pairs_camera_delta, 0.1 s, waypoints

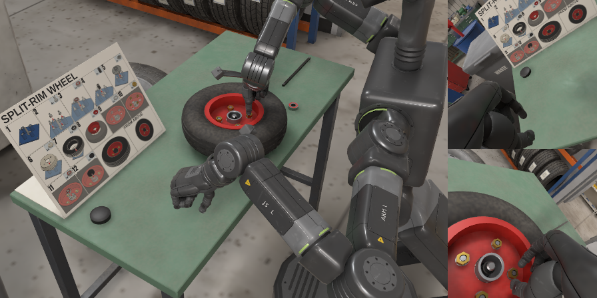R 73 -122 1398, 0 75 66, 3 -66 75, 10, tips 15 29 124, 15 65 125, 7 43 74, -10 40 66, -21 39 60. L -63 121 1033, 0 75 66, 92 25 -29, 10, tips 15 -29 125, 15 -65 126, 6 -43 74, -10 -40 67, -22 -39 59. Base. Camera 940, 0 -75 -66

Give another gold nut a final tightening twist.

R: position x=-2 y=+1 z=-4 rotation rx=+0.1 ry=-7.2 rz=-6.5 grip=+1 thumb thumb_x=+0 thumb_y=+0 thumb_z=+0 index index_x=+0 index_y=+0 index_z=+0 middle middle_x=+0 middle_y=+0 middle_z=+0 ring ring_x=+0 ring_y=+0 ring_z=+0 little little_x=+0 little_y=+0 little_z=+1 | L: position x=+0 y=+0 z=+1 thumb thumb_x=+0 thumb_y=+0 thumb_z=+0 index index_x=+0 index_y=+0 index_z=+0 middle middle_x=+0 middle_y=+0 middle_z=+0 ring ring_x=+0 ring_y=+0 ring_z=+0 little little_x=+0 little_y=+0 little_z=+0 | base forward=+0 left=+0 turn_left=+0.0
